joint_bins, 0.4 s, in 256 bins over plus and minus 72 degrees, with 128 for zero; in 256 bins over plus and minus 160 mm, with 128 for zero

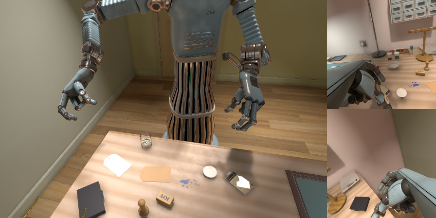R joints -35 77 12 110 -155 28 -38, 432 -526 207, 67 53 -51, 42 -84 -33, 70, tips 16 45 128, 26 131 127, 6 131 127, -9 62 71, -20 61 62. L joints 26 21 -27 110 18 -67 54, 545 -5 175, -7 -47 -88, -100 5 5, 70, tips 16 -45 128, 26 -132 127, 6 -132 127, -9 -63 72, -20 -60 62. Torso joints 431. Camera 1008 -287 591, -80 8 -60, 13 99 -5

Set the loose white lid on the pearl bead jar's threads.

140 98 115 117 128 104 80 169 128 128 128 128 128 128 128 128 128 128 128 128 128 128 128 144 118 113 97 115 136 120 166 128 128 128 128 128 128 128 128 128 128 128 128 128 128 128 129
